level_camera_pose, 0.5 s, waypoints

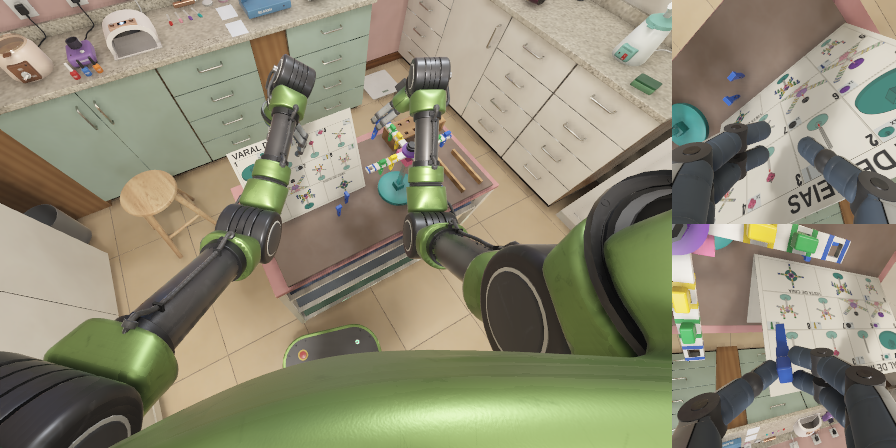R 132 613 635, -51 85 15, -65 -27 -71, 7, tips 0 -12 145, 12 12 147, -12 13 147. L -129 636 554, 13 99 -4, -95 13 28, 23, tips 0 20 146, 12 -20 147, -12 -19 146. Base. Camera 934, 0 90 44, 100 0 0
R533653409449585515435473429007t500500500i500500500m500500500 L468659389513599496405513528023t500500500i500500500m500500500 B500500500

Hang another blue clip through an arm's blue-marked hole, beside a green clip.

R551647429462590522415477452000t500508497i500492497m500492497 L468659389513599496405513527023t500501500i500501500
